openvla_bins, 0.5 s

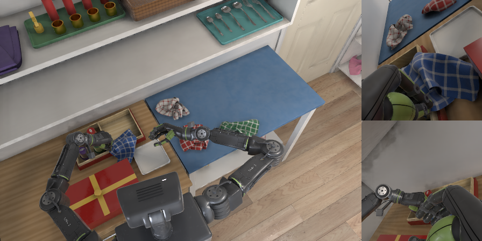R -119 87 1327, -82 57 -4, -52 -71 48, 30, tips 15 25 125, 21 69 125, 4 70 125, -12 70 122, -28 72 109. L -367 142 1522, 7 53 85, -80 54 -27, 0, tips 14 -44 125, 23 -48 125, 3 -50 127, -13 -47 122, -28 -48 109. Base. Camera 2206, -4 -54 -84

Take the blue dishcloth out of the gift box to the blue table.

128 128 128 128 128 128 80 128 128 128 128 128 128 128 128 128 128 128 128 128 128 128 130 119 113 131 124 118 1 128 128 128 128 128 128 128 128 128 128 128 128 128 128 128 128 128 128
